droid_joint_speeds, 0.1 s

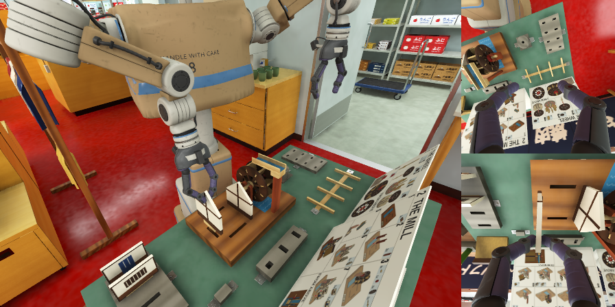R joints 103 14 -121 120 -59 -20 88, 365 -140 183, 30 6 -95, -22 97 0, 2, tips 0 -9 145, 0 9 146. L joints 140 44 -125 124 -73 30 73, 320 309 361, 0 0 -100, 0 100 0, 66, tips 0 42 146, 0 -41 146. Torso joints 619. Base. Camera 781 -278 597, -74 39 -55, 49 87 -4

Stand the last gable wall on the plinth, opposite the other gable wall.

[-0.16, -0.04, -0.07, -0.09, 0.06, -0.14, -0.07, 1.00, 0.000, 0.000, 0.000, 0.000, 0.000, 0.000, 0.00, 0.00, 0.00, 0.00, 0.00, 0.00, 0.00, 0.47, 0.000, 0.000, 0.000, 0.000, 0.000, 0.000, 0.000, 0.000, 0.000, 0.00]
